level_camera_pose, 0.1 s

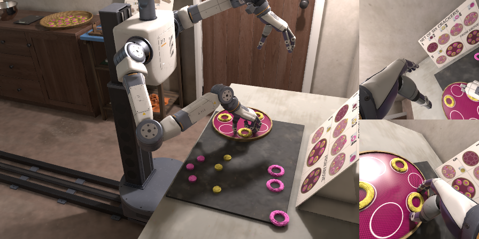R 226 862 1220, 0 100 0, 99 0 13, 66, tips 15 6 125, 24 87 126, 6 87 126, -10 41 60, -21 40 54. L 340 539 1306, 0 100 0, -93 0 38, 96, tips 15 12 123, 21 -106 124, 4 -106 125, -13 -107 122, -28 -104 102. Base. Camera 894, -3 54 84, 100 6 0
R556715555500600500599500513066t500500500i500500500m500500500r500500500l500500500 L585635576500600500407500538096t500500500i500500500m500500500r500500500l500500500 B500500500

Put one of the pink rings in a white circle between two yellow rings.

R556714555500600500599500513066r500500504l501499503
